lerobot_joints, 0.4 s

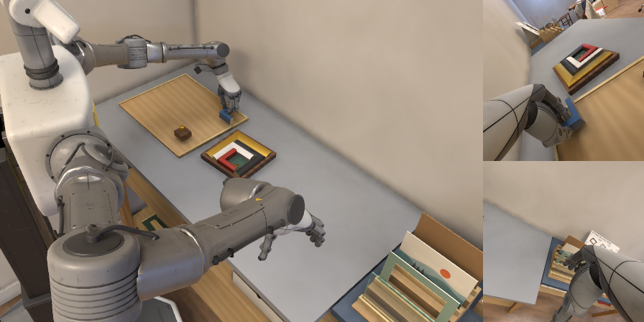R joints 46 121 -57 129 -96 36 -142, 428 -419 377, 0 0 -100, 100 0 0, 104, tips 9 -10 133, 25 112 135, 6 113 135, -11 113 131. L joints 40 48 -35 54 93 -70 -75, 663 458 55, -3 8 -100, -35 93 9, 9, tips 17 -38 134, 26 -63 135, 7 -63 135, -11 -43 66. Torso joints 915. Base. Camera 81 -916 1194, 31 65 -69, 91 -42 1
{"right_j1.pos": 46.1, "right_j2.pos": 121.1, "right_j3.pos": -56.7, "right_j4.pos": 129.2, "right_j5.pos": -96.1, "right_j6.pos": 36.5, "right_j7.pos": -141.7, "right_grip.pos": 100, "right_thumb_x.pos": 8.8, "right_thumb_y.pos": -10.0, "right_thumb_z.pos": 133.1, "right_index_x.pos": 24.9, "right_index_y.pos": 112.3, "right_index_z.pos": 134.9, "right_middle_x.pos": 6.5, "right_middle_y.pos": 112.7, "right_middle_z.pos": 135.3, "right_ring_x.pos": -11.4, "right_ring_y.pos": 113.1, "right_ring_z.pos": 131.3, "left_j1.pos": 40.1, "left_j2.pos": 48.2, "left_j3.pos": -35.2, "left_j4.pos": 54.4, "left_j5.pos": 92.9, "left_j6.pos": -69.6, "left_j7.pos": -74.5, "left_grip.pos": 8, "left_thumb_x.pos": 16.5, "left_thumb_y.pos": -38.2, "left_thumb_z.pos": 134.1, "left_index_x.pos": 25.7, "left_index_y.pos": -63.2, "left_index_z.pos": 135.3, "left_middle_x.pos": 7.0, "left_middle_y.pos": -63.0, "left_middle_z.pos": 135.5, "left_ring_x.pos": -10.7, "left_ring_y.pos": -43.3, "left_ring_z.pos": 65.7, "t1.pos": 915.3, "forward.pos": 0.0, "left.pos": 0.0, "turn_left.pos": 0.0}

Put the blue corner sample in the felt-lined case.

{"right_j1.pos": 46.1, "right_j2.pos": 121.0, "right_j3.pos": -56.7, "right_j4.pos": 129.1, "right_j5.pos": -96.0, "right_j6.pos": 36.5, "right_j7.pos": -141.8, "right_grip.pos": 100, "right_thumb_x.pos": 8.8, "right_thumb_y.pos": -9.9, "right_thumb_z.pos": 133.1, "right_index_x.pos": 24.9, "right_index_y.pos": 112.2, "right_index_z.pos": 134.9, "right_middle_x.pos": 6.5, "right_middle_y.pos": 112.7, "right_middle_z.pos": 135.4, "right_ring_x.pos": -11.4, "right_ring_y.pos": 113.0, "right_ring_z.pos": 131.4, "left_j1.pos": 41.8, "left_j2.pos": 51.7, "left_j3.pos": -37.8, "left_j4.pos": 66.3, "left_j5.pos": 96.0, "left_j6.pos": -76.6, "left_j7.pos": -76.4, "left_grip.pos": 0, "left_thumb_x.pos": 18.5, "left_thumb_y.pos": -58.1, "left_thumb_z.pos": 127.1, "left_index_x.pos": 23.9, "left_index_y.pos": -53.2, "left_index_z.pos": 131.3, "left_middle_x.pos": 6.0, "left_middle_y.pos": -51.7, "left_middle_z.pos": 130.8, "left_ring_x.pos": -10.7, "left_ring_y.pos": -44.3, "left_ring_z.pos": 61.8, "t1.pos": 915.0, "forward.pos": 0.0, "left.pos": 0.1, "turn_left.pos": 0.0}
